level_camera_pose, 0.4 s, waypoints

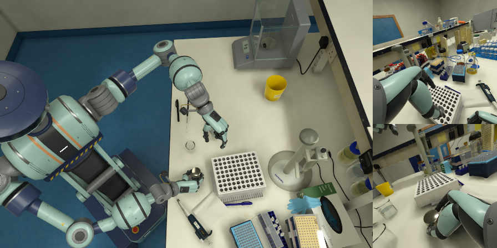R -40 1179 383, 28 60 75, 94 0 -35, 18, tips 16 24 124, 17 70 125, 6 45 62, -10 43 56. L 43 940 427, -8 94 -34, -86 11 50, 32, tips 15 -14 124, 15 -80 125, 6 -44 74, -10 -40 66. Camera 2094, -6 88 48, 100 7 0
R490795346528560575594500465018t500500500i500500500m500500500r500500500 L511735357492594466414511550032t500500500i500500500m500500500r500500500

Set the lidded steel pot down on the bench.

R490795346528560575594500465004t503525492i502474491
